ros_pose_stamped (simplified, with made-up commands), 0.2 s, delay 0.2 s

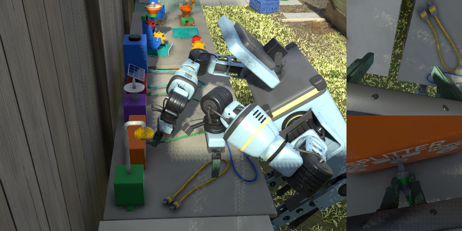R 613 26 851, 43 1 -90, 0 -100 0, 19. L 432 402 1054, 0 0 -100, 0 -100 0, 110. Base. Camera 584 1311 1802, -3 -84 -54, -100 4 0
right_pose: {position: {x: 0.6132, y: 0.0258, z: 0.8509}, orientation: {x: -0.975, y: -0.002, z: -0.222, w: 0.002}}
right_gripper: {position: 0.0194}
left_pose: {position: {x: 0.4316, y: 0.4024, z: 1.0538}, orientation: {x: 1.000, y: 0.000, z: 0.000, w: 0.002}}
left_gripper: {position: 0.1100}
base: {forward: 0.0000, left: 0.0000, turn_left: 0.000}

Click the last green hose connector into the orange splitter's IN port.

right_pose: {position: {x: 0.6328, y: 0.0236, z: 0.8517}, orientation: {x: -0.973, y: -0.001, z: -0.231, w: 0.002}}
right_gripper: {position: 0.0003}
left_pose: {position: {x: 0.4313, y: 0.4024, z: 1.0540}, orientation: {x: 1.000, y: 0.000, z: 0.000, w: 0.002}}
base: {forward: 0.0001, left: 0.0000, turn_left: 0.000}
